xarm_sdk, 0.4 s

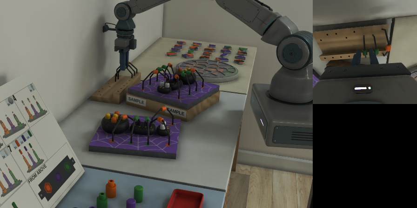R 658 -298 890, 0 -1 -100, -21 -98 1, 24. Base. Camera 466 1450 1419, 3 -93 -36, -100 -5 5
arm.set_servo_cartesian([657.9, -298.1, 890.3, 179.6, -0.2, -11.9])
arm.set_gripper_position(189)
base.move(0.0, 0.0, 0.0)

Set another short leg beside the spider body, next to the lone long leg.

arm.set_servo_cartesian([658.0, -298.2, 890.2, 179.6, -0.3, -11.9])
arm.set_gripper_position(3)
base.move(0.1, 0.0, 0.0)
